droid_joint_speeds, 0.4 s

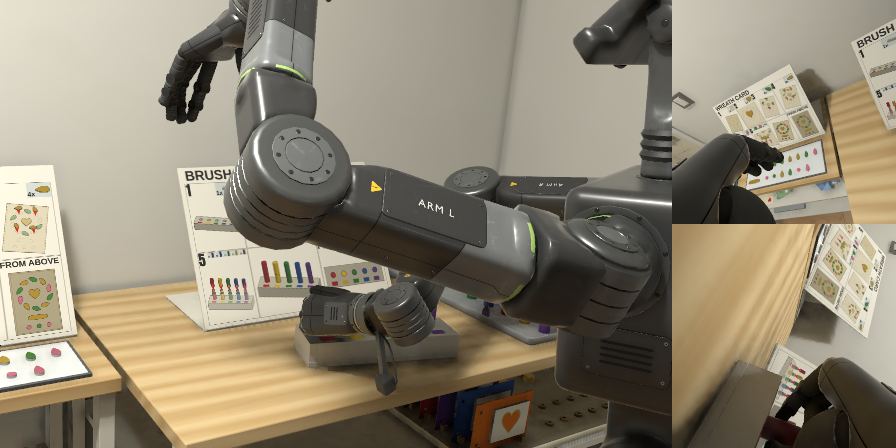R joints 89 0 -114 98 16 -103 44, 517 3 61, 58 -72 -38, 77 63 0, 8, tips 15 30 124, 16 61 125, 7 45 63, -10 43 56, -22 42 51. L joints 115 49 -61 91 -101 106 -142, 499 283 417, 0 0 -100, -100 0 0, 96, tips 15 12 123, 21 -106 124, 4 -106 125, -13 -107 122, -28 -104 102. Torso joints 238. Base. Camera -176 999 543, 55 -80 -25, -81 -58 8

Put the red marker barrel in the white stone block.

[0.04, 0.02, 0.05, 0.06, 0.03, -0.03, -0.04, 0.87, -0.002, -0.020, 0.003, -0.002, 0.020, 0.004, 0.000, 0.000, 0.000, 0.000, 0.000, 0.000, 0.000, 0.000, 0.000, 0.00, 0.00, 0.00, 0.00, 0.00, 0.00, 0.00, 0.00, 0.000, 0.000, 0.000, 0.000, 0.000, 0.000, 0.000, 0.000, 0.000, 0.000, 0.000, 0.000, 0.000, 0.000, 0.000, 0.000, 0.000, 0.000, 0.000]
